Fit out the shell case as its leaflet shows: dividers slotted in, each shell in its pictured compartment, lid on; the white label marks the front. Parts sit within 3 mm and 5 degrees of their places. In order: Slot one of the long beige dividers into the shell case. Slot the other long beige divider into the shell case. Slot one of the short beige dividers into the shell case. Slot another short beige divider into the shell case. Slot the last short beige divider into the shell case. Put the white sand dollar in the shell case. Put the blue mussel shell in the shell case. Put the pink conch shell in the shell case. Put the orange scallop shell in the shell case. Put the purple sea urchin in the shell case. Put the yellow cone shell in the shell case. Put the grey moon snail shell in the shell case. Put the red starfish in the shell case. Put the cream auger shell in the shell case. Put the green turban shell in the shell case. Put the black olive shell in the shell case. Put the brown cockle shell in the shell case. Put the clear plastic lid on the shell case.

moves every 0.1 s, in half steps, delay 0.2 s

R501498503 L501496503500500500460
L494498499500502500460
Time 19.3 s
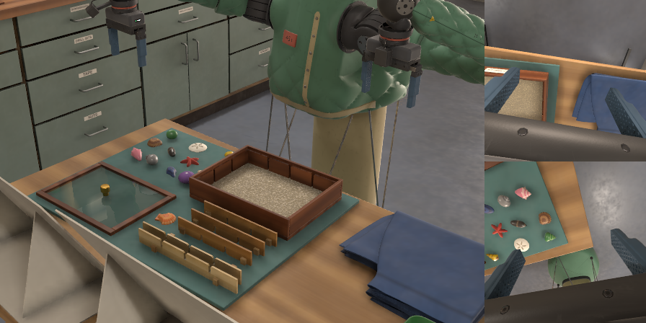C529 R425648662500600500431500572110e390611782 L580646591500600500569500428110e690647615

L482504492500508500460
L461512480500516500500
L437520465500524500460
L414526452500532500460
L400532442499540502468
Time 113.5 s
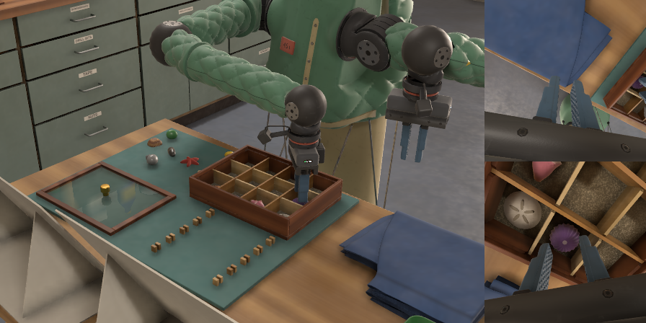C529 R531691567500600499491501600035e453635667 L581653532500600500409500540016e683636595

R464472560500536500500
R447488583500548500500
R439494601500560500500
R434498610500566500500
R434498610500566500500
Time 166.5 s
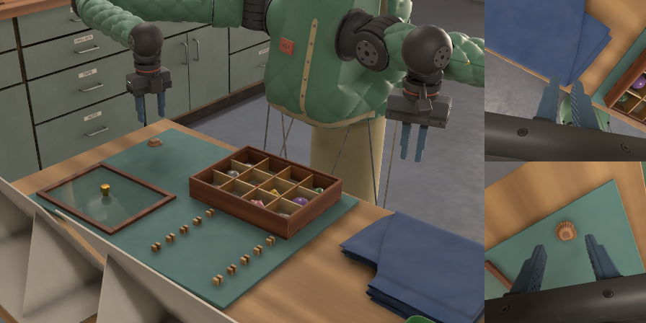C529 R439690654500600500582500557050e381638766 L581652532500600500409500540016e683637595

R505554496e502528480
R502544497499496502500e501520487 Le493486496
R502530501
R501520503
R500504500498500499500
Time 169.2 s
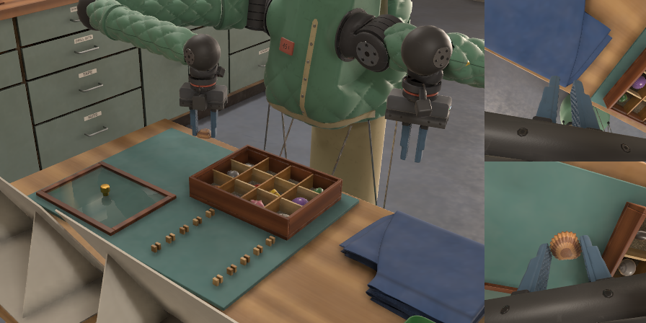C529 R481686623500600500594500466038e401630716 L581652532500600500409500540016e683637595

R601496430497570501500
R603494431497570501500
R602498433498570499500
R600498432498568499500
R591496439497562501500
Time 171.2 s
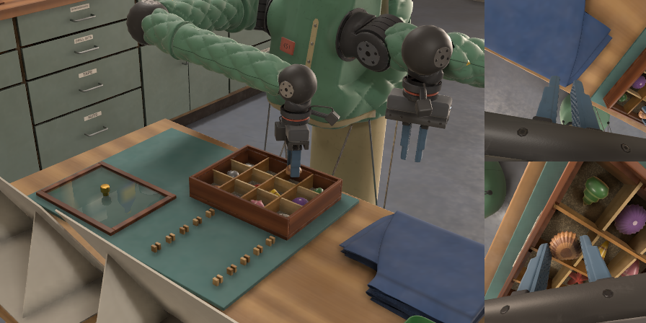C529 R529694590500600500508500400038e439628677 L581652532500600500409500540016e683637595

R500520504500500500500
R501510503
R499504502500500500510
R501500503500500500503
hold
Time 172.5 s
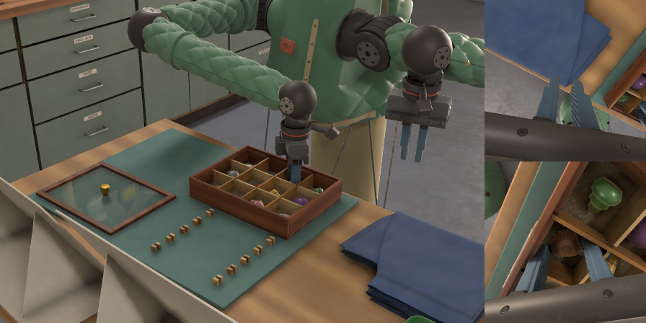C529 R530701590500600501508501400041e439631677 L581653532500600500409500540016e683637595

R499464502
R499440502
R496416503
R483410502
R463416500500500500495
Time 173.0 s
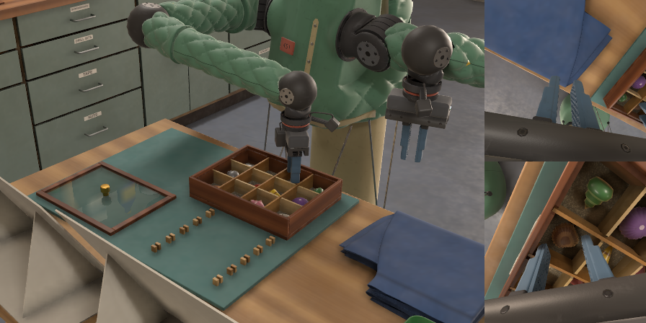C529 R529691590500600500508500400041e439624678 L581653532500600500409500540016e683637595

R434438500
R407462498
R385484497
R374494496
R372498495
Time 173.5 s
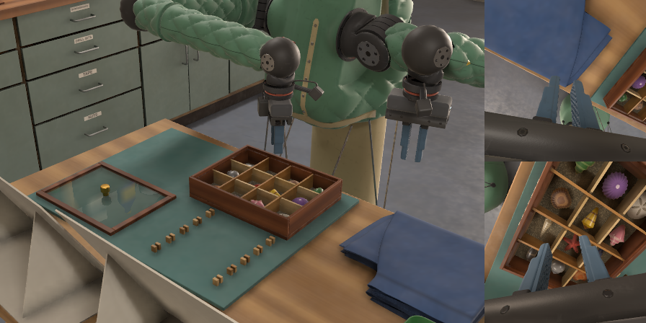C529 R510675589500600500508500400036e429618687 L581652532500600500409500540016e683636595

R374496496
R374496496
R373496498
R371496497
R371496497
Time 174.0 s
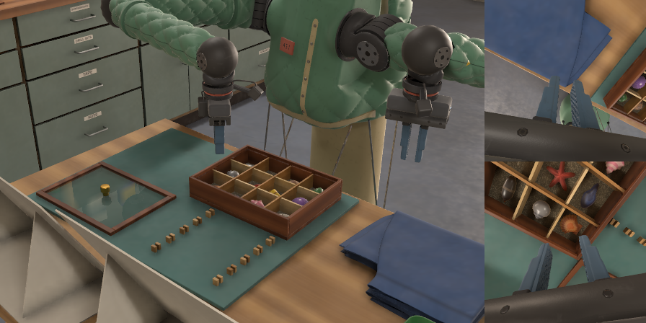C529 R476675587500600501508501400036e416621699 L581652532500600500409500540016e683637595

R372498495
R372498495
R369498496
R376496497500498500500
R385496497
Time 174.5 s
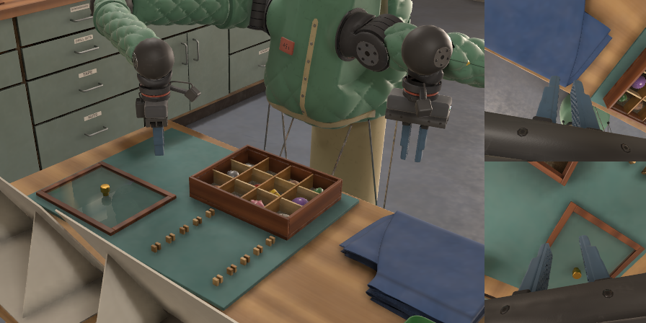C529 R445675585500600501508501400036e408623707 L581653532500600500409500540016e683637595

R401496497
R432496499
R461496501
R480496503
R494496503
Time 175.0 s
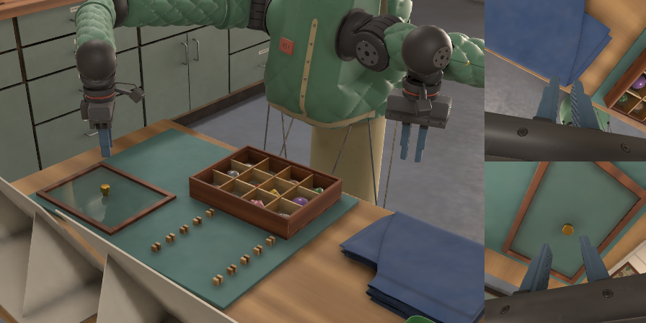C529 R420675584501600501509501400036e406625710 L581653532500600500409500540016e683637595

hold
hold
R501510503
R502526501
R502548501
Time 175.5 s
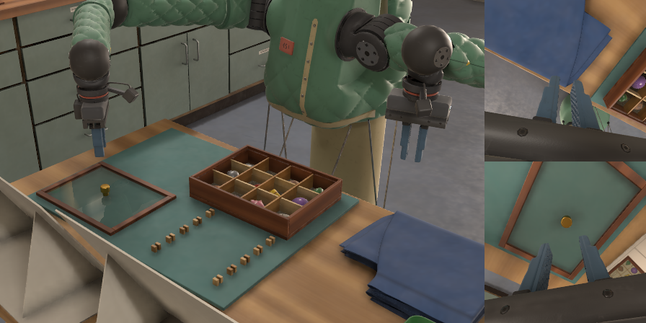C529 R419677584500600501509501400036e405625710 L581652532500600500409500540016e683637595

R502560501497500501500
R499570502
R499566502
R503560502
R502548501
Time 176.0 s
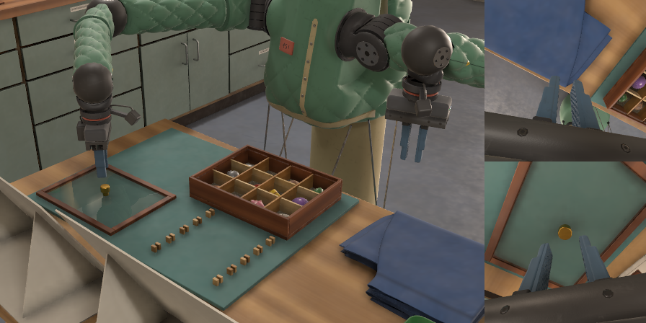C529 R419692584500600500509500400036e404634710 L581652532500600500409500540016e683637595

R501536503
R501528503
R501512503
R501504503
hold
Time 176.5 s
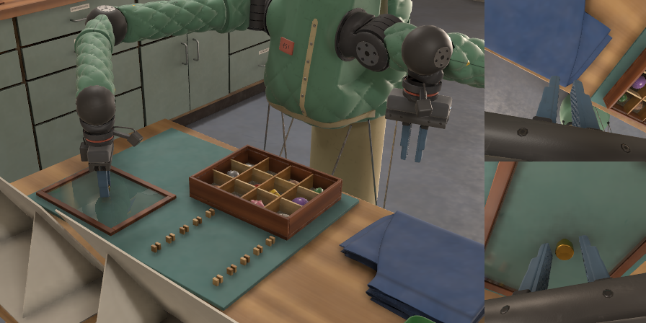C529 R419702583500600500509500400036e404639710 L581652532500600500409500540016e683637595

R501498503500500500464
hold
hold
hold
hold
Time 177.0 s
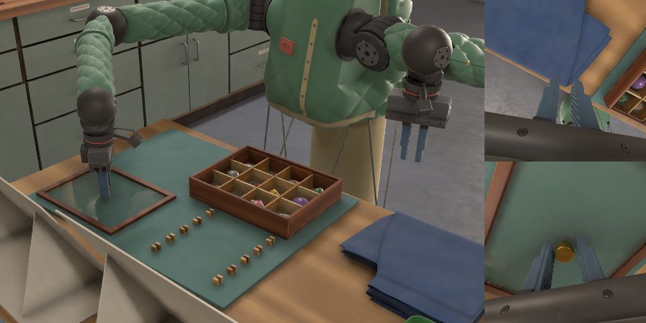C529 R419702583500600500509500400021e404639710 L581652532500600500409500540016e683637595

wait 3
R499484502
R499466502
R501434503
R503412504
R502414505
R501434503
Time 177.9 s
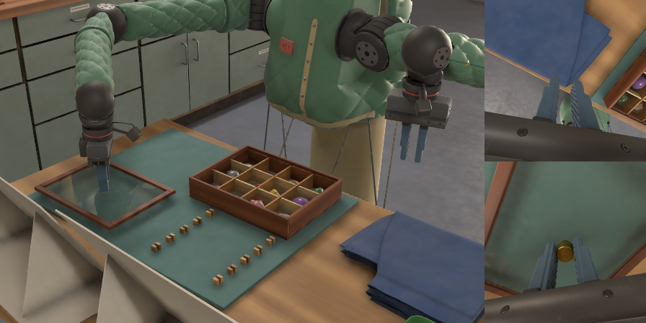C529 R419691583500600500509500400021e404633710 L581653532500600500409500540016e683638595

R499462502
R502482501
R512492502
R529494502
R551494503
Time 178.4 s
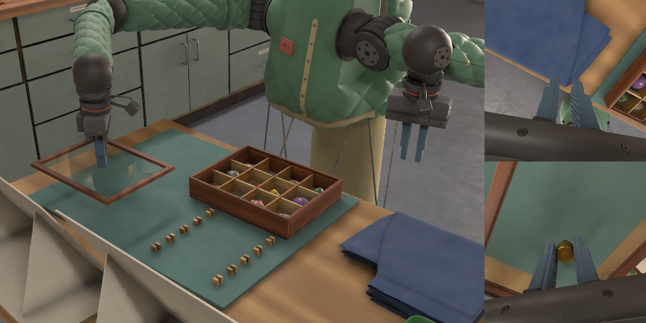C529 R420682583500600500509500400021e405629710 L581653532500600500409500540016e683637595

R572494502
R587494500
R593496502
R600496501
R596496501
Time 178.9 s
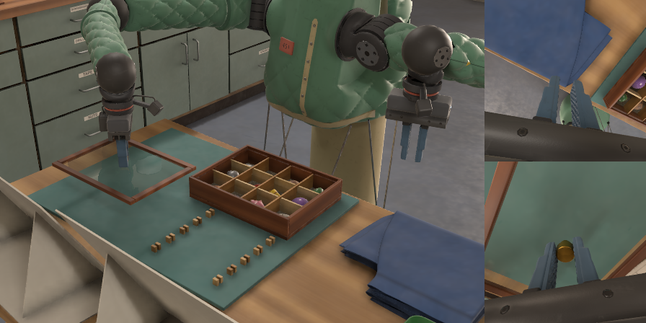C529 R436682583500600500509500400021e408628707 L581653532500600500409500540016e683637595

R596496501
R598496500501500498500
R600496501
R598496502499500497500
R597496504
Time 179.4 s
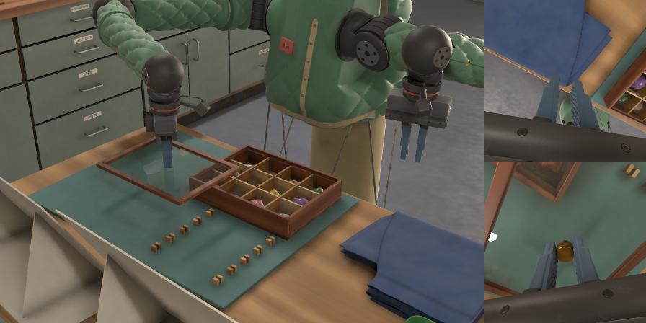C529 R462682582500600500509500400021e414627699 L581652532500600500409500540016e683637595

R598496502
R598496502501498498500
R598496500502498497500
R598496500
R598494500499500497500
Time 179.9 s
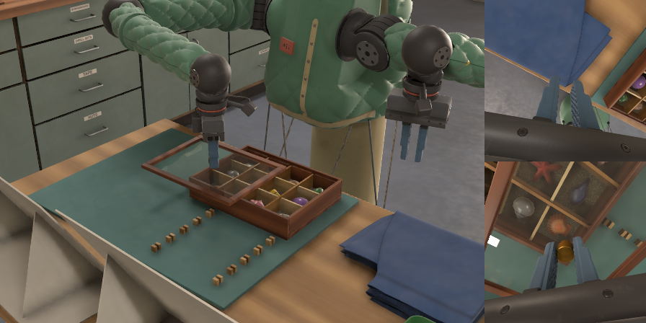C529 R490683582502600501510500400021e423627690 L581653532500600500409500540016e683637595

R586494502
R574494503
R554496502
R533496502
R515496502
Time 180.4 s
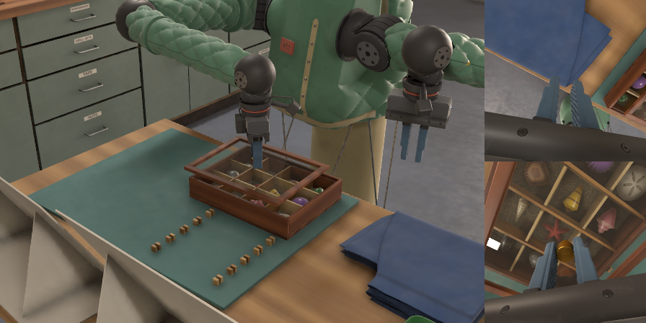C529 R512682582503600500509500400021e432626682 L581652532500600500409500540016e683637595

hold
hold
hold
R499504506501500498500
R498514508
R499518506
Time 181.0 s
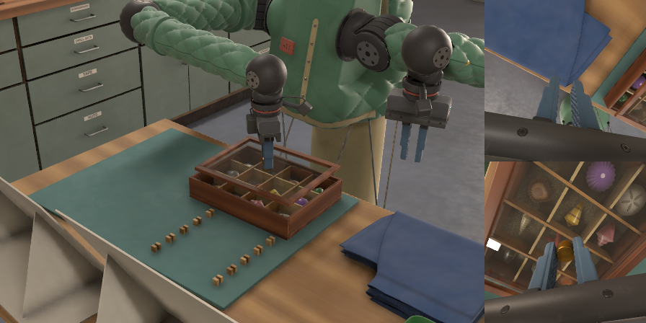C529 R514683582504600501509500400021e433626681 L581652532500600500409500540016e683637595

R500514504
R501510503
R499506502
R495500502
R490496501
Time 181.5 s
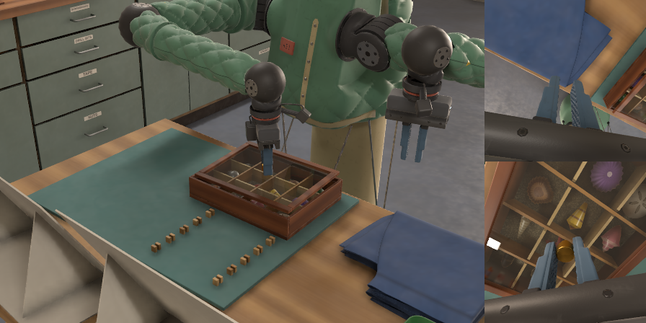C529 R513688582504600501509501400021e433629681 L581653532500600500409500540016e683637595

R492498502499500502500
R496502503498500503500
R498504503499500506500
R500504504
R501502503
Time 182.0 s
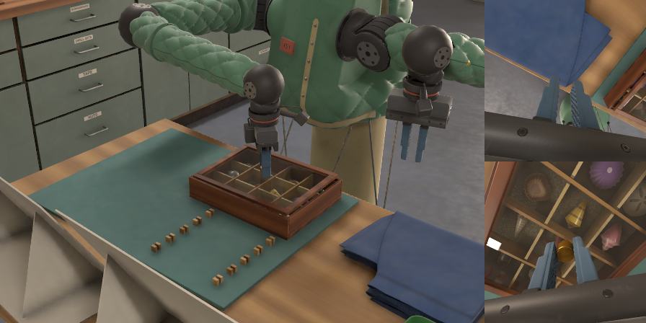C529 R512689582502600500510500400021e433629681 L581653532500600500408500540016e683637595

R503502504499500502500
R503500504
R501500503
hold
hold
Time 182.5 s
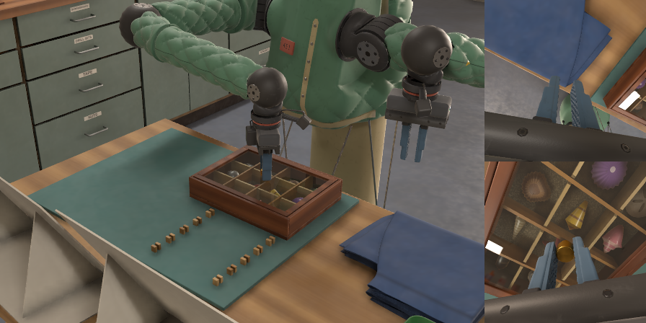C529 R513690582501600500510500400021e433629681 L581652532500600500409500540016e683637595

R501500503500502500515
hold
hold
hold
R500494504500500500540
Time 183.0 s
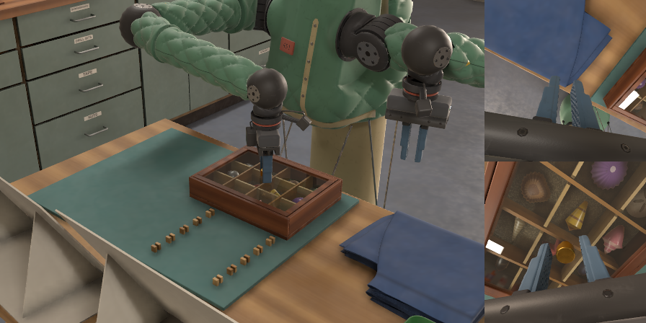C529 R513691582501600500509500400036e433629681 L581653532500600500409500540016e683637595

R500486504500500500540
R501476503499500502540
R500456504499500502534
R499436511
R492414527
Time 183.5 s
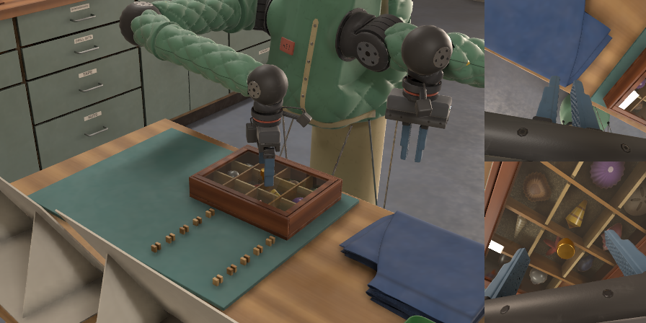C529 R513685582500600500509500400110e433626681 L581653532500600500409500540016e683637595

R488400546
R483398568
R479402582
R479420582
R483438571
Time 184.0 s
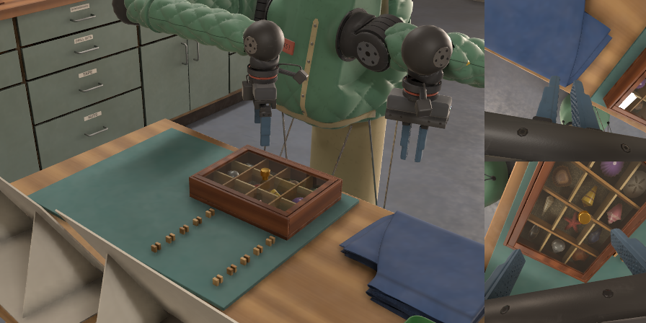C529 R509662595500600499509499400110e426613691 L581652532500600500409500540016e683637595

R490462551
R493478533
R497492517
hold
hold
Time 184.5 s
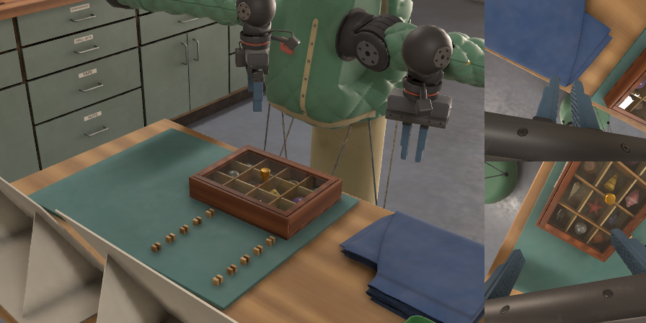C529 R506653607500600500509500400110e420608699 L581653532500600500409500540016e683637595

hold
hold
hold
hold
hold
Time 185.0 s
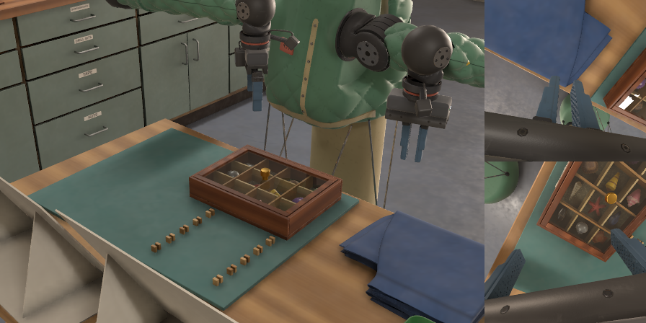C529 R506653607500600500509500400110e420608699 L581652532500600500409500540016e683637595

hold
hold
